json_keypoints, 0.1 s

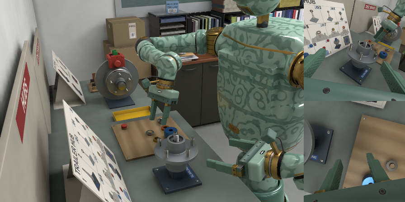R 422 -112 133, 30 12 -95, 34 -94 -1, 48. L 417 253 203, 39 -90 -18, -92 -40 0, 110. Base. Camera 862 765 664, -39 -82 -42, -90 44 -4
{"right": {"points": [385.6, -126.3, 246.4, 410.6, -79.9, 133.3, 433.6, -144.2, 132.7]}, "left": {"points": [370.3, 361.4, 224.9, 357.2, 227.3, 203.2, 476.6, 278.7, 203.0]}, "base": [0.0, 0.0, 0.000]}

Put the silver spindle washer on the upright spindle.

{"right": {"points": [379.2, -167.1, 212.2, 404.7, -122.1, 98.7, 426.6, -186.8, 98.5]}, "left": {"points": [370.4, 361.7, 224.8, 357.3, 227.6, 203.1, 476.7, 279.0, 202.9]}}
